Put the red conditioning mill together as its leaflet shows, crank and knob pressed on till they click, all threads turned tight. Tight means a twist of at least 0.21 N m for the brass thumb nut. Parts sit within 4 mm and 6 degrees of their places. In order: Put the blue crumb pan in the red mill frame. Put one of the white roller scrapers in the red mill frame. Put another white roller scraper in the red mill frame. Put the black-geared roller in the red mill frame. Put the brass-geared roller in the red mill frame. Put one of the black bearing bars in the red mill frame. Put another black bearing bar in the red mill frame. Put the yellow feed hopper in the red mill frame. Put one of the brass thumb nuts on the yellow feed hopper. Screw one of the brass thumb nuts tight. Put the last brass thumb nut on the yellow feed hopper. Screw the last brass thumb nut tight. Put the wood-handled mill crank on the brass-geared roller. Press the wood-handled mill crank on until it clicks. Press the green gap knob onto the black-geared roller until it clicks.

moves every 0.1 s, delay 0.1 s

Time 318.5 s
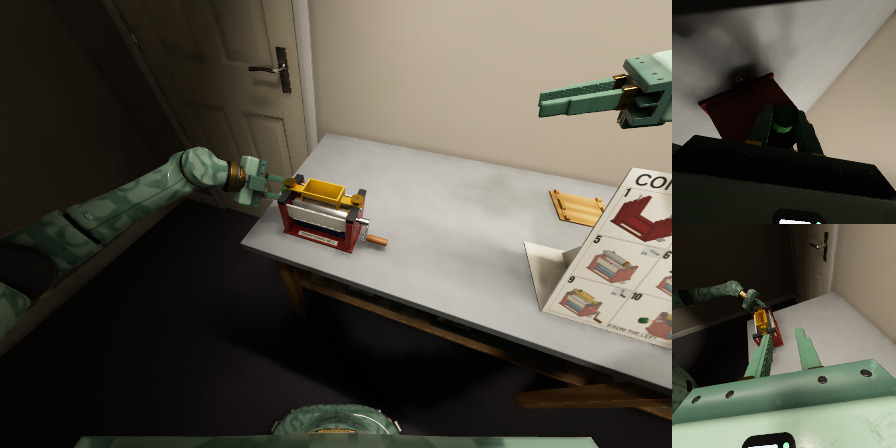C551 R576536338420537546550500587032e636541247 L470603363574558533525430567031e391568283 E500550

hold
hold
L499499500
L501499499500499500514
hold
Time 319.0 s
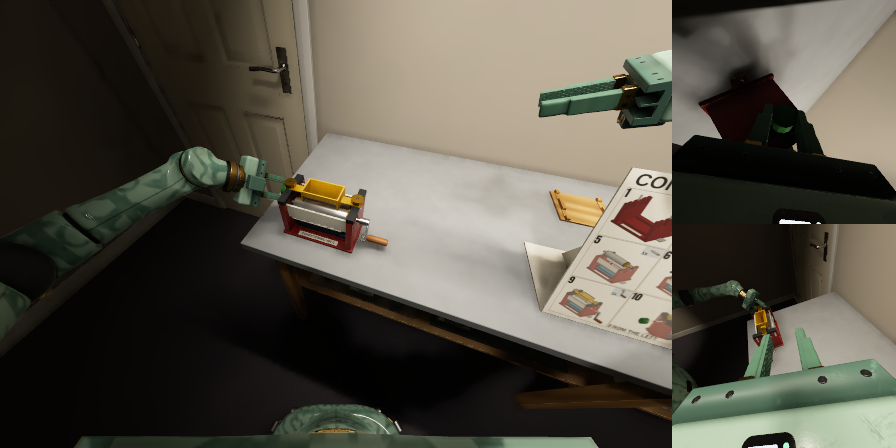C551 R576536338420537546550500587032e636541247 L470603363574558533525430567031e391568283 E500550

hold
hold
L500499500
L495496502
L489492504500500500525
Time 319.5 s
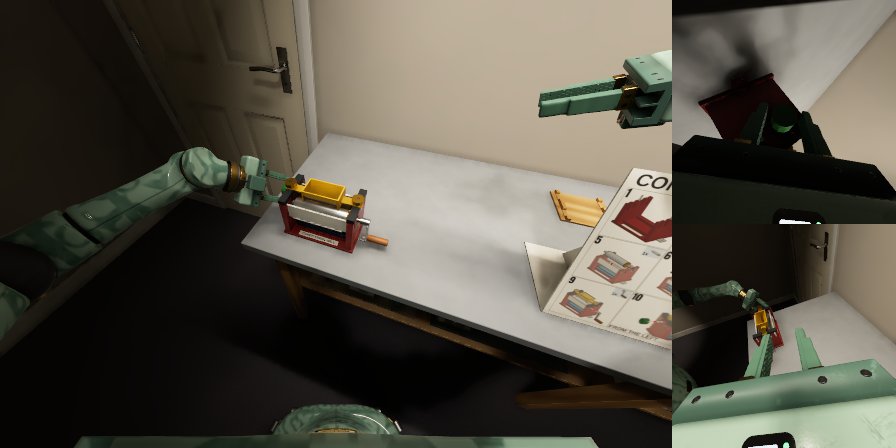C551 R576536338420537546550500587032e636541247 L470603363574558534524430567045e391567283 E500550

L481484505
L476476505
L477465501
L481458497
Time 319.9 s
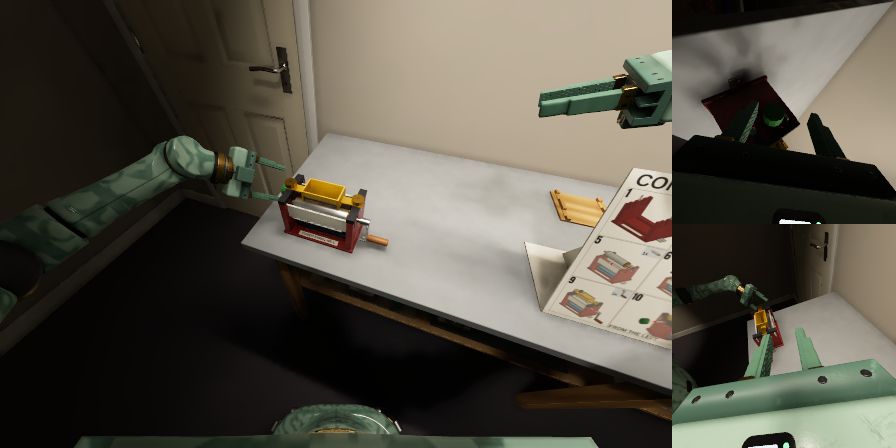C551 R576536338420537546550500587032e636541247 L462595366574558534524430567070e387562282 E500550

L485456494
L488459494
L491470495
L494481497
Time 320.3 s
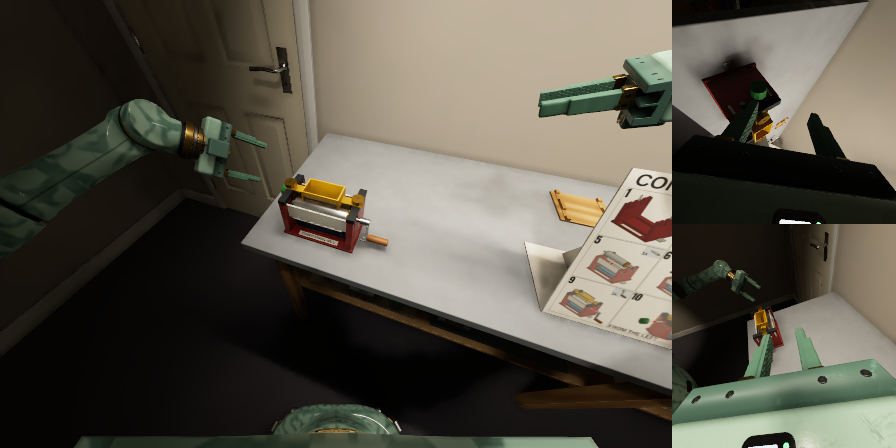C551 R576536338420537546550500587032e636541247 L456578364574558534524430567070e383555280 E500550

L497491499
L499497499
hold
hold
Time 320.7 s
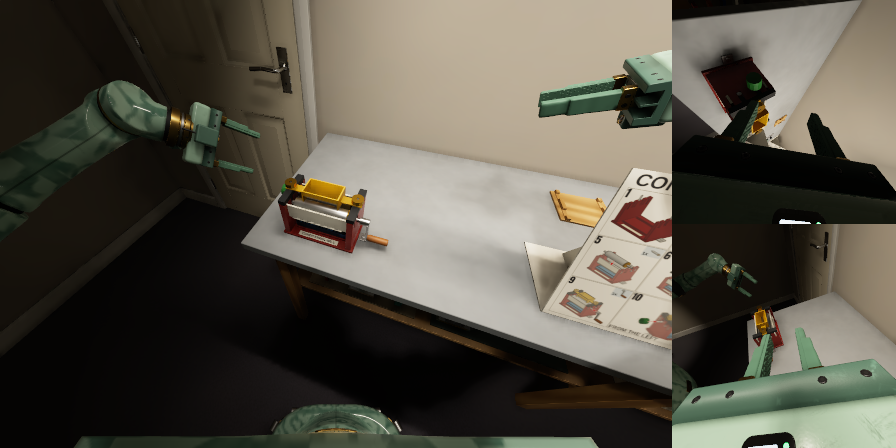C551 R576536338420537546550500587032e636541247 L455575363574558534525430567070e382554280 E500550

hold
hold
hold
hold
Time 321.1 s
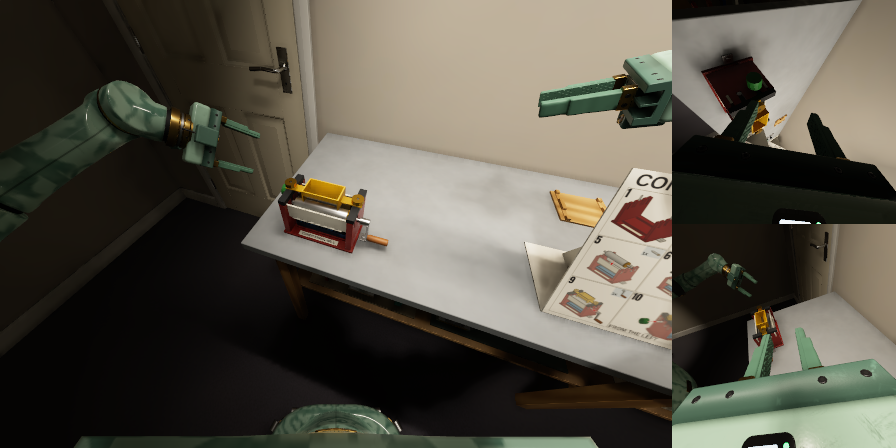C551 R576536338420537546550500587032e636541247 L455575363574558534525430567070e382554280 E500550

hold
hold
